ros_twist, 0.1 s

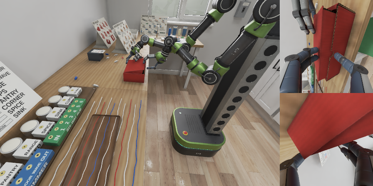R 712 -70 82, 18 91 -37, -78 36 51, 75, tips 0 -47 145, 12 45 147, -12 45 147. L 582 3 91, 84 0 -54, -54 0 -84, 40, tips 0 29 145, 12 -29 146, -12 -28 147. Base. Camera 581 891 506, 4 -79 -62, -100 -8 4

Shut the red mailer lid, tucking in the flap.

right_twist: {linear: {x: 0.000, y: 0.000, z: 0.000}, angular: {x: 0.00, y: 0.00, z: 0.00}}
right_gripper: {position: 0.074}
right_thumb: {thumb_x: 0.000, thumb_y: 0.000, thumb_z: 0.000}
right_index: {index_x: 0.000, index_y: 0.000, index_z: 0.000}
right_middle: {middle_x: 0.000, middle_y: 0.000, middle_z: 0.000}
left_twist: {linear: {x: -0.011, y: 0.003, z: -0.055}, angular: {x: 0.00, y: 0.00, z: 0.00}}
left_gripper: {position: 0.040}
left_thumb: {thumb_x: 0.000, thumb_y: 0.000, thumb_z: 0.000}
left_index: {index_x: 0.000, index_y: 0.000, index_z: 0.000}
left_middle: {middle_x: 0.000, middle_y: 0.000, middle_z: 0.000}
cmd_vel: {linear: {x: 0.000, y: 0.000}, angular: {z: 0.00}}
